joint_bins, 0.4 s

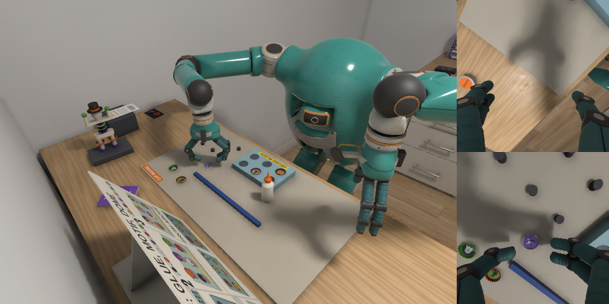R joints 104 58 -64 104 93 -95 -69, 500 -130 30, -1 1 -100, -74 67 2, 48, tips 0 -33 130, 12 32 131, -12 32 130. L joints 125 98 -81 117 -69 94 -97, 427 318 131, 0 0 -100, -82 -57 0, 126, tips 0 73 146, 12 -71 147, -12 -71 147. Torso joints 382. Base. Camera 880 442 557, -51 -63 -59, -75 66 -5

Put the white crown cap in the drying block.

128 129 128 128 127 128 125 97 128 128 128 128 128 128 128 128 128 128 128 128 128 128 128 128 255 128 128 128 128 128 128 128 128 128 128 128 128 128
